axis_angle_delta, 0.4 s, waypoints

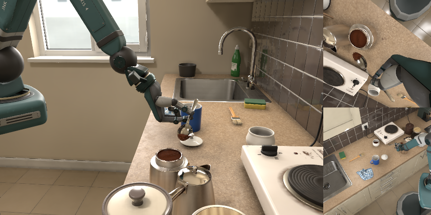R 417 -427 156, 59 -79 -16, -1 19 -98, 0, tips 16 39 124, 17 52 124, 6 45 63. Camera -65 -890 412, 60 73 -33, 77 -64 -1

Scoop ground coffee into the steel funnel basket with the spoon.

position: -3.1 0.2 -0.4; rotation: 0.07 0.07 -1.00 2.2; thumb: 0.1 1.1 -0.4; index: 0.2 -0.9 -0.3; middle: 0.0 0.0 0.0
